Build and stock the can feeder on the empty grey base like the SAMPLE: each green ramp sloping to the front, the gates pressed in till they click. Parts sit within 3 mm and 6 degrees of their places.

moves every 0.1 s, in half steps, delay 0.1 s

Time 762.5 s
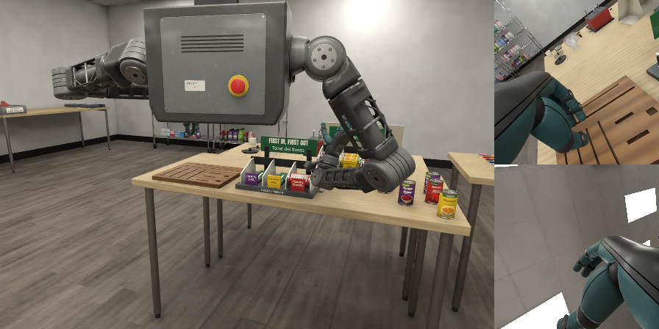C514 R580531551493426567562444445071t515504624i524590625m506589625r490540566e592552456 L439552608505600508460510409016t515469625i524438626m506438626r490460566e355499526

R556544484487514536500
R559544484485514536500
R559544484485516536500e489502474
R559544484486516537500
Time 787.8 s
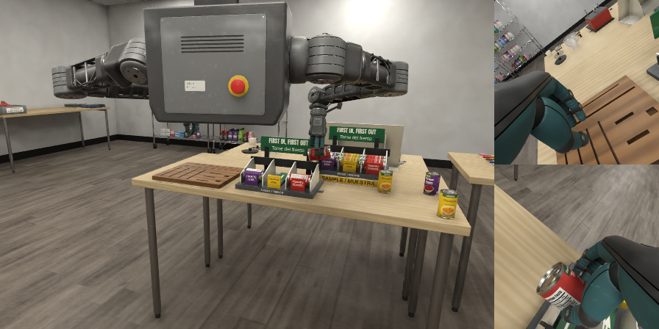C514 R570564578502597523469523408045t514517624i524577625m506577625r490543556e611495514 L439552608505600508460510409016t515469625i524438626m506438626r490460566e355499526

R435524524504508528500
R462542514502506518500
R486544504
R500530500
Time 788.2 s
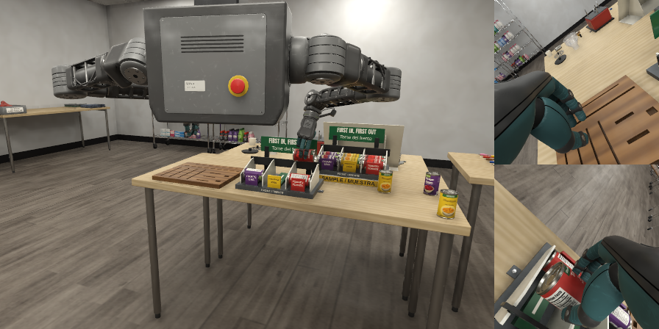C514 R561570581490596525462520410045t514517624i524577625m506577625r490543556e608500516 L439552608505600508460510409016t515469625i524438626m506438626r490460566e355499526

hold
hold
hold
R503498501502500503500
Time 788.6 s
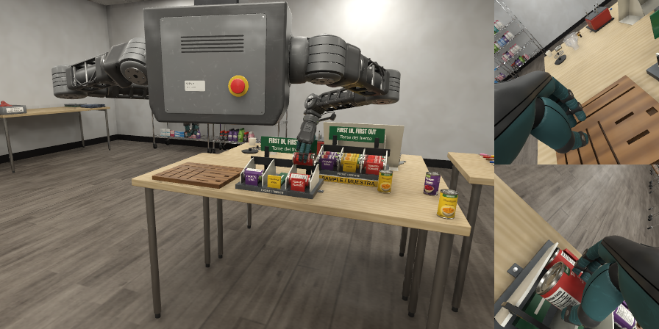C514 R561572581490596525462520410045t514517624i524577625m506577625r490543556e607501516 L439552608505600508460510409016t515469625i524438626m506438626r490460566e355499526

R506500501503500505500
R504510500
R500522500
R498536501
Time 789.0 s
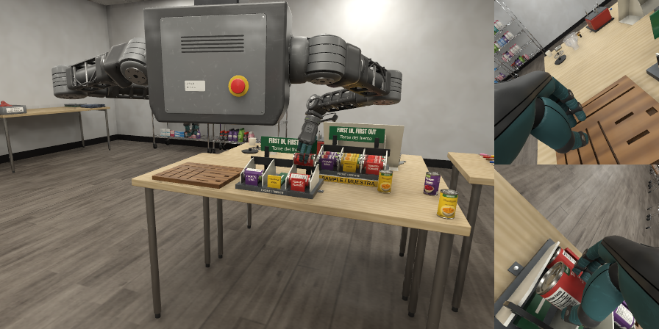C514 R561573581488596526462520410045t514517624i524577625m506577625r490543556e608502515 L439552608505600508460510409016t515469625i524438626m506438626r490460566e355499526

R498544501
R502550499
R502548499
R502540499
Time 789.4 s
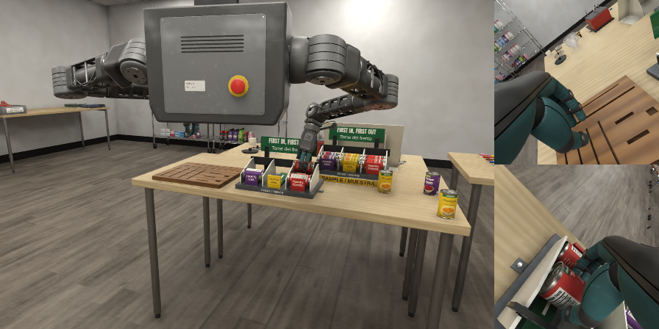C514 R561582581488596526462520410045t514517624i524577625m506577625r490543556e607505516 L439552608505600508460510409016t515469625i524438626m506438626r490460566e355499526

R500528500
R500514500
hold
R498506497
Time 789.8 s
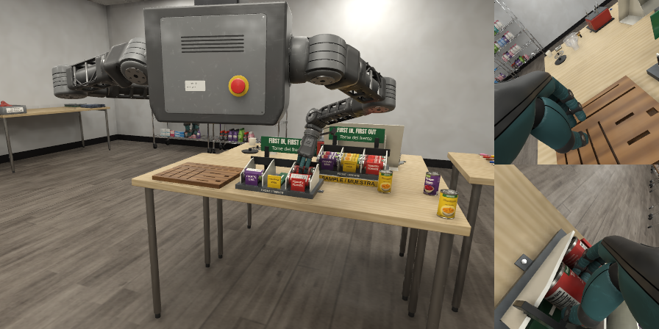C514 R561587582488596526462520410045t515517624i524577625m506576625r490543556e605508516 L439552609505600508460510409016t515469625i524438626m506438626r490460566e355499526

hold
R498506497502500499500
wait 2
R499500498500500500500
hold
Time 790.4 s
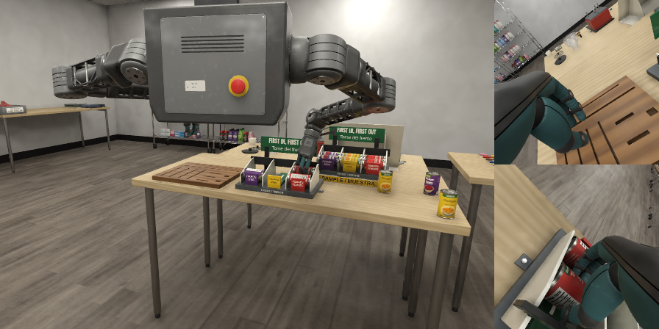C514 R561587582488596527462520410045t515517624i524577625m506576625r490543556e605508516 L439552608505600508460510409016t515469625i524438626m506438626r490460566e355499526

hold
hold
R500500500500500500500
hold
hold
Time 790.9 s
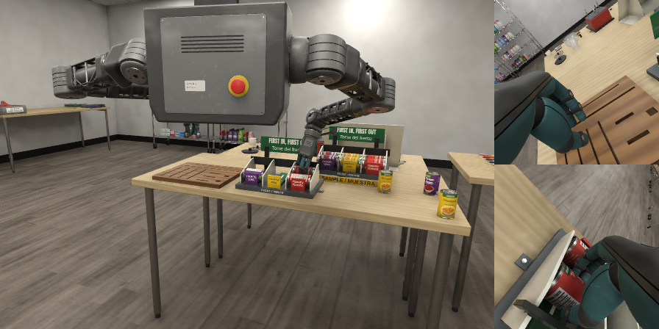C514 R561587582488596526462520410045t515517624i524577625m506576625r490543556e605508517 L439552608505600508460510409016t515469625i524438626m506438626r490460566e355499526

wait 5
Rt503539487i498479495m500481494
Rt501516497i499492499m500492498
Rt500499500i500501500m500501500
Rt500497500i500503500m500503500
Rt500496500i500505500m500505500
Rt500491499i500508500m500511500r500499504
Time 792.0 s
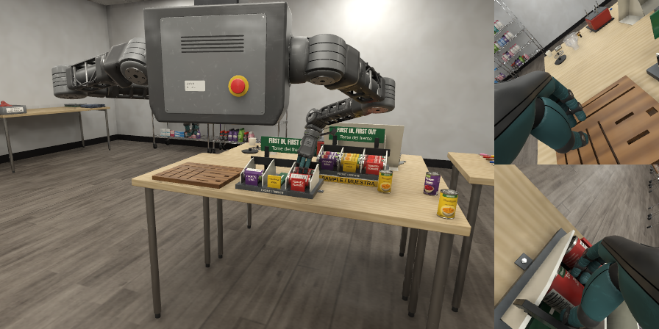C514 R561587582488596526462520410049t515514624i524579625m506577625r490543556e605508517 L439552608505600508460510409016t515469625i524438626m506438626r490460566e355499526

Rt500495500i500504500m500512500r500498506
Rt500498500i500501500m500512500r500498507
R498500497i500498500m501512500r500499505
R497472492m501511500r500500504
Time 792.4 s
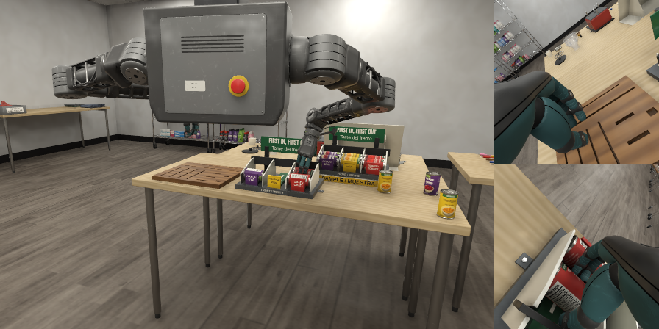C514 R562587583488596526461520410059t515510624i524585625m506583625r490540563e605508517 L439552608505600508460510409016t515469625i524438626m506438626r490460566e355499526

R498440489501500502500t500495500i500504500m501516500r500500502
R500428493500502514500t500493500i500506500m500510500
R502440499495506529500t500495500m500498500
R501456497491508539500m500493500
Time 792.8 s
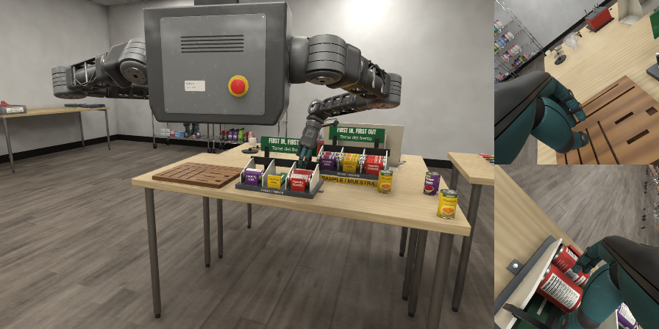C514 R561575581479594526458515410073t515504624i524589625m506597625r490540566e609504514 L439552608505600508460510409016t515469625i524438626m506438626r490460566e355499526

R500460496489508540500i500501500
R502460496491508539500m500497500
R501462497492508540500
R502464496492508540500
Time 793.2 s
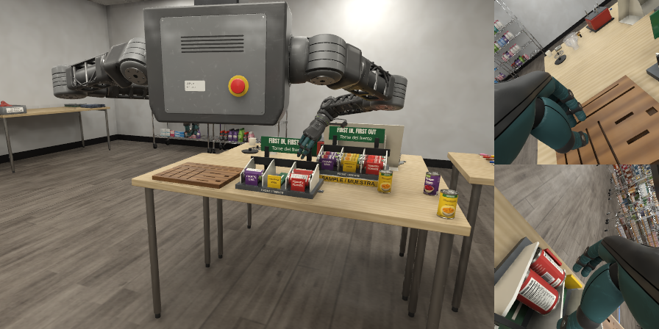C514 R560567580459589522452499412071t515503624i524589625m507590625r490540566e610505511 L439552608505600508460510409016t515469625i524438626m506438626r490460566e355499526

R500462496490508541500
R500462496490508541500
R500462496492508540500
R500464496491510539500
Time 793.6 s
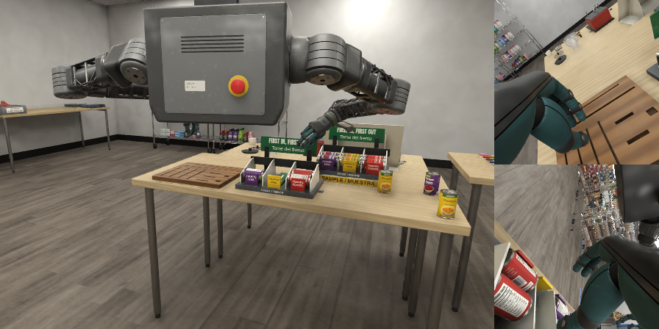C514 R560559579437575520450480416071t515503624i524590625m507590625r490540566e611508509 L439552608505600508460510409016t515469625i524438626m506438626r490460566e355499526

R500464496491508539500
R500464496492508540500
R500464496492508540500
R499464494492508540500
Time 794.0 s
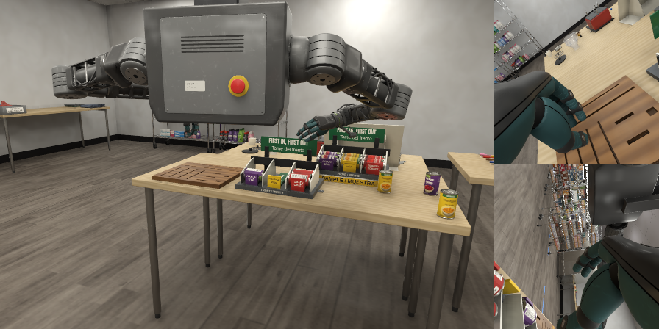C514 R559551579420556520453462420071t515503624i524590625m507590625r490540566e611512506 L439552608505600508460510409016t515469625i524438626m506438626r490460566e355499526

R497464495491508539500
R497466495489508540500
R499466494490508541500
R499466494492508540500
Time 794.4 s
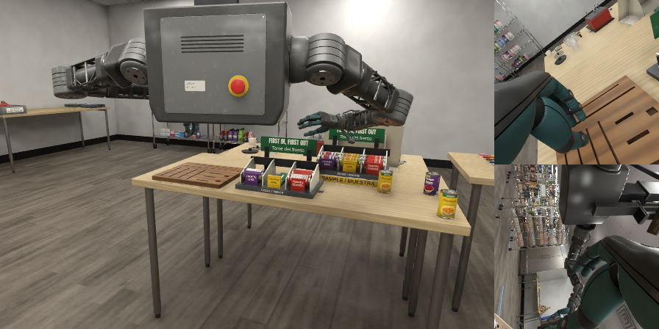C514 R558542577408531523463443427071t515503624i524590625m507590625r490540566e611517503 L439552608505600508460510409016t515469625i524438626m506438626r490460566e355499526

R499468494492510540500
R499468494492510540500e501518483
R500470493492508540500
R500470493492508540500
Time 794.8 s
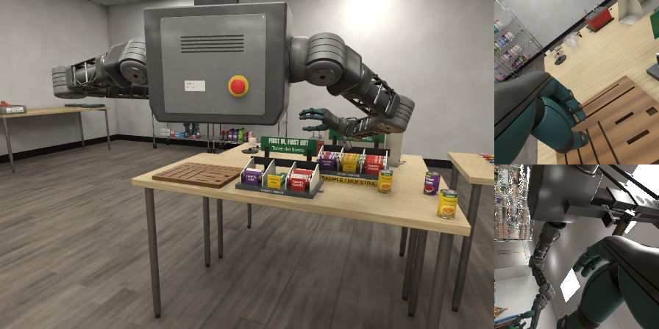C514 R558535576404510527474432431071t515503624i524590625m507590625r490540566e611520500 L439552608505600508460510409016t515469625i524438626m506438626r490460566e355499526

R499472491492508540500
R500474488492510540500
R503474489492510540500
R504476488492510540500
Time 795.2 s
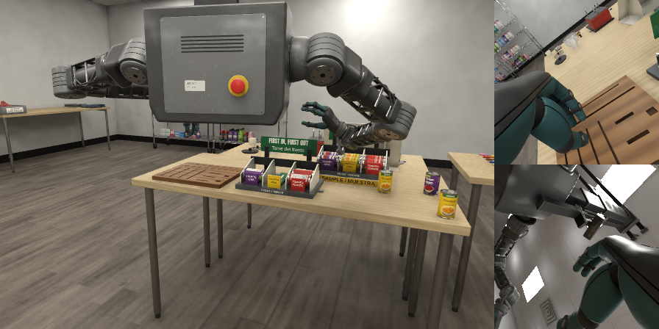C514 R558529575407485533490423437071t515503624i524590625m507590625r490540566e611525496 L439552608505600508460510409016t515469625i524438626m506438626r490460566e355499526

R507478489492510540500
R508482486491510539500
R509482485492510540500
R509484485492510540500
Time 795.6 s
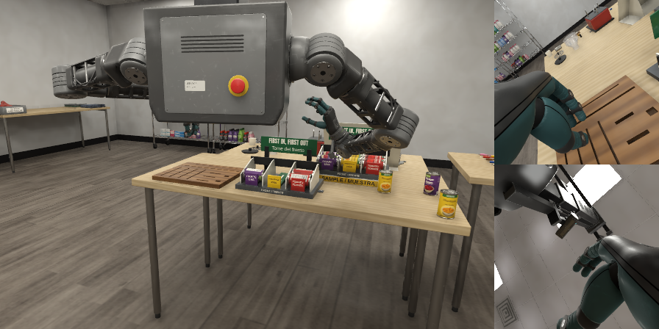C514 R559523573416463541507419441071t515503624i524590625m507590625r490540566e610530490 L439552608505600508460510409016t515469625i524438626m506438626r490460566e355499526

R509486485493510538500
R507492489494508525500
R504496495
hold
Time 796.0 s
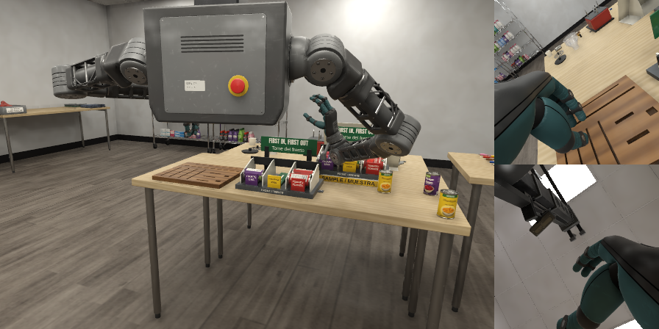C514 R561520570429448548521420444071t515503624i524590625m507590625r490540566e609534484 L439552608505600508460510409016t515469625i524438626m506438626r490460566e355499526

hold
hold
R506498491498504515500
R514496484496510531500e496514479
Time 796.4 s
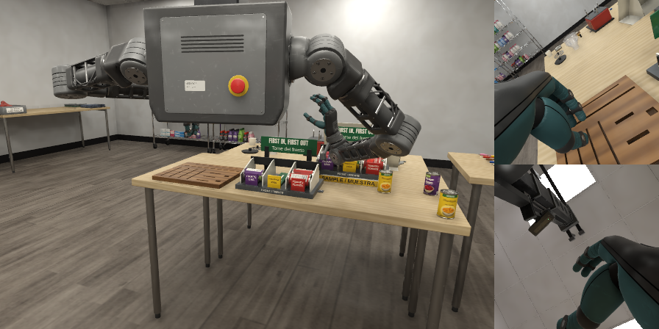C514 R562520570431446548523420444071t515503624i524590625m507590625r490540566e609535483 L439552608505600508460510409016t515469625i524438626m506438626r490460566e355499526

R519496478494512539500
R523498476494512539500
R527500476494514539500
R529506475492514540500
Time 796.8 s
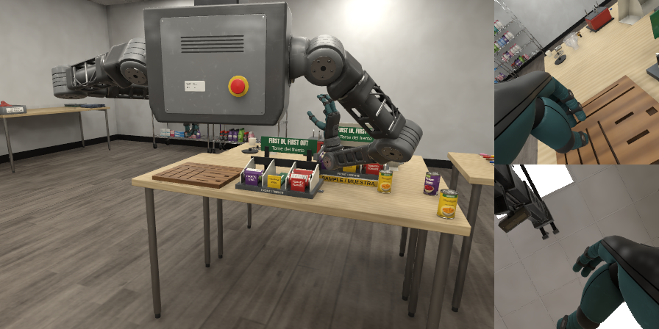C514 R567519566452433556539426445071t515503624i524590625m507590625r490540566e607539477 L439552608505600508460510409016t515469625i524438626m506438626r490460566e355499526

R534510472493514538500
R539518468493514538500
R547524466493516538500
R552532463493518538500e476528451
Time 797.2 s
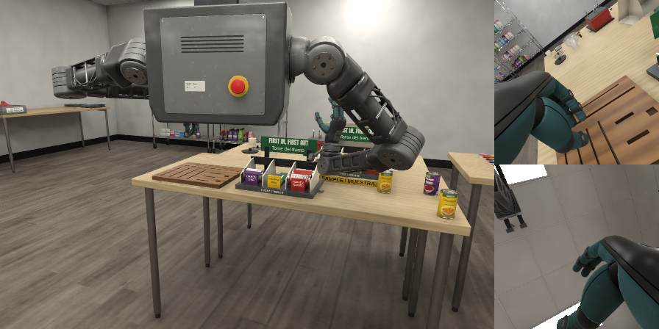C514 R575521561473427563550434444071t515503624i524590625m507590625r490540566e606541472 L439552608505600508460510409016t515469625i524438626m506438626r490460566e355499526

R559540458493518538500e461538437
R564546455493518538500e445546428
R566548454493518538500e438544428
R568548455493520538500e437538433
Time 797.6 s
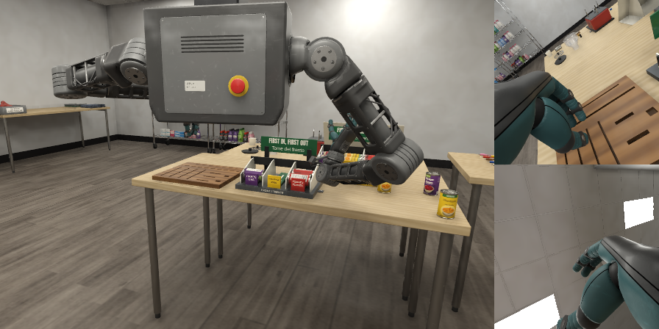C514 R588529553500427568559445441071t515503624i524590625m507590625r490540566e599548460 L439552608505600508460510409016t515469625i524438626m506438626r490460566e355499526

R568548455493520538500e445528442
R568546455493520538500e462514451
R567546456492520536500
R568546458492520536500e467508459
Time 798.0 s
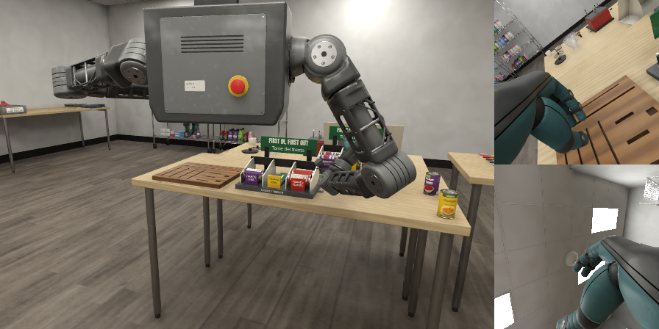C514 R603538544527434570563457435071t515503624i524590625m507590625r490540566e589553448 L439552608505600508460510409016t515469625i524438626m506438626r490460566e355499526

R568546458493520538500e456512459
R567546456493518538500e461508461
R568544455493518538500
R571544455492520536500
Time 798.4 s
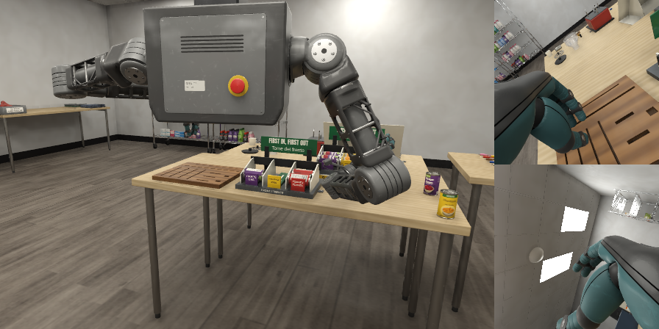C514 R617548535551448568563469429071t515503624i524590625m507590625r490540566e582555440 L439552608505600508460510409016t515469625i524438626m506438626r490460566e355499526

R571544458492520536500
R569544459493520538500
R569544459493518538500e493496481
R570544457493520538500e494496483
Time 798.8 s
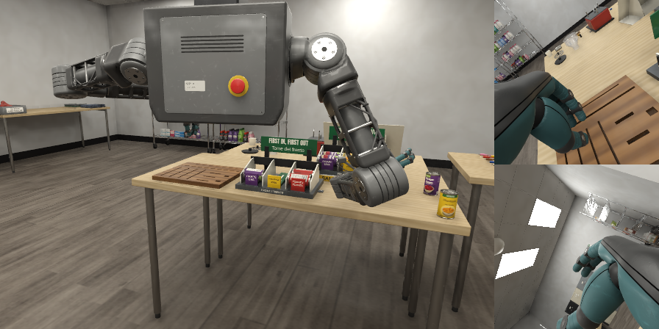C514 R634558526573469562559482421071t515503624i524590625m507590625r490540566e578554433 L439552608505600508460510409016t515469625i524438626m506438626r490460566e355499526

R572542457492520536500e496496486
R571544458492520536500e494498490
R571544458492518536500
R571542458493518538500
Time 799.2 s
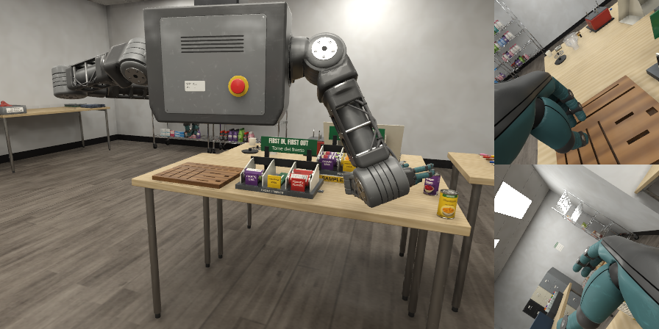C514 R647567518584489553553490416071t515503624i524590625m507590625r490540566e578554431 L439552608505600508460510409016t515469625i524438626m506438626r490460566e355499526

R567540460493518535500
R563538465494518532500
R556534469495516529500e510500508
R550526474494512525500
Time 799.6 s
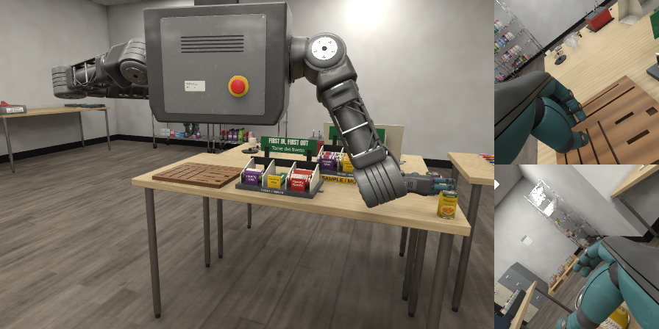C514 R661576510590511543543498410071t515503624i524590625m507590625r490540566e577554432 L439552608505600508460510409016t515469625i524438626m506438626r490460566e355499526

R532516483495508515500
hold
hold
hold
